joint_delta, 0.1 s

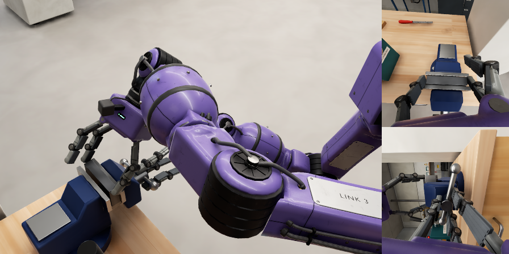R joints 40 13 14 112 -110 53 56, 661 -79 983, 71 70 1, -15 16 -97, 19. L joints 131 34 -87 76 65 -103 -53, 732 6 1078, 50 49 -72, 81 -55 19, 99. Torso joints 395. Camera 505 522 1700, 5 -73 -68, -100 -7 0

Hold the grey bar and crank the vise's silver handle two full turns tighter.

R513455536502478554766490 L500499500499501499500488
